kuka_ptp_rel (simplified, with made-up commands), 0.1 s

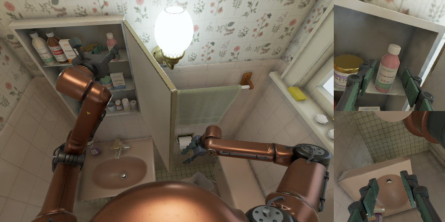R joints 41 65 -69 124 70 -53 -25, 435 -166 668, 3 42 -90, -100 1 -3, 46. L joints 55 24 -15 122 12 -89 32, 686 152 1237, 97 -19 -18, -19 -98 0, 54. Torso joints 694. Camera 55 -9 1596, 62 -8 -78, -12 -99 0

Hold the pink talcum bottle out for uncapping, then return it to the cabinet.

R: PTP_REL {A1 -0.01, A2 0.01, A3 0.00, A4 0.08, A5 -0.09, A6 -0.02, A7 0.09}
L: PTP_REL {A1 0.28, A2 -0.23, A3 -0.21, A4 -1.71, A5 -0.19, A6 1.40, A7 -0.15}
